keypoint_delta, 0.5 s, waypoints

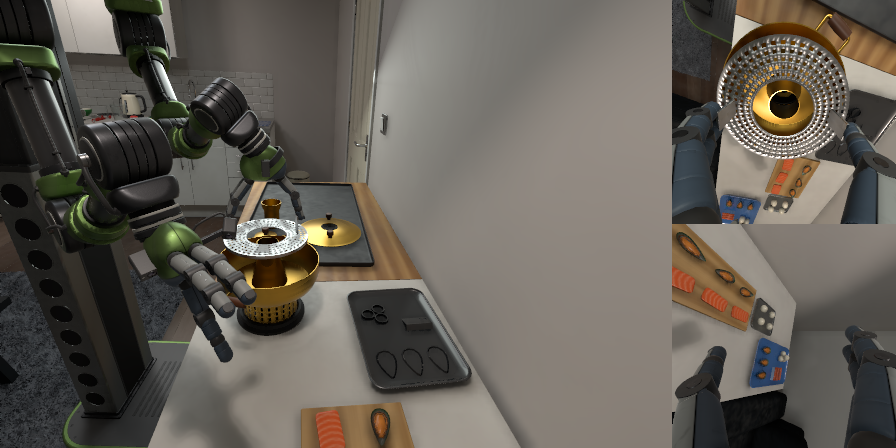R -110 262 279, 67 46 -58, 28 -88 -39, 126, tips 0 -75 146, 12 74 147, -12 74 147. L -137 289 640, 0 100 0, 95 0 31, 126, tips 0 74 144, 12 -75 145, -12 -75 145. Camera 547, 2 42 91, 100 -4 0

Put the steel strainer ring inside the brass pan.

R500500500i500500500m500500500 L502583502490501497505498504t500465506i500532507m500529507
